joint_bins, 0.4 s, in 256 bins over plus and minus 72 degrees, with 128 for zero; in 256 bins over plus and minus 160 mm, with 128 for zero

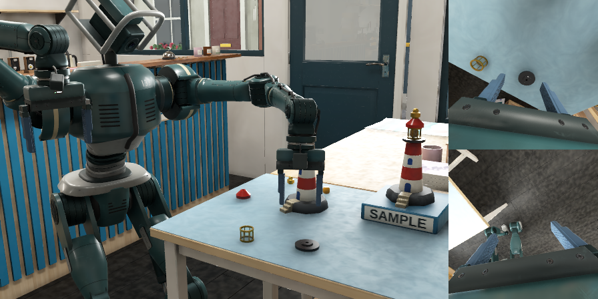R joints -20 136 30 103 -48 83 -149, 411 -298 275, 0 0 -100, 0 -100 0, 110. L joints 94 23 -99 51 101 -76 -20, 644 175 97, 13 -14 -98, 74 67 0, 74. Torso joints 314. Base. Camera 1436 -620 497, -78 57 -24, 59 80 -3

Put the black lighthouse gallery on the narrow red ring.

128 128 128 128 128 128 128 255 119 127 130 128 119 156 153 171 128 128 128 128
